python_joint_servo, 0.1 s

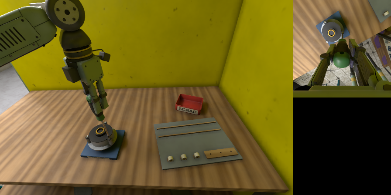R joints -75 116 65 103 58 106 -22, 627 111 250, 0 0 -100, -29 -96 0, 31. Torso joints 608. Base. Camera 359 -165 511, 75 30 -58, 33 -94 -6
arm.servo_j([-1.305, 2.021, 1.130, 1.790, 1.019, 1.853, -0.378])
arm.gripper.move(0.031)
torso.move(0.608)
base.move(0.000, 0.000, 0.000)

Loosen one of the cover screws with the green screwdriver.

arm.servo_j([-1.307, 2.027, 1.140, 1.795, 1.011, 1.846, -0.895])
arm.gripper.move(0.022)
torso.move(0.607)
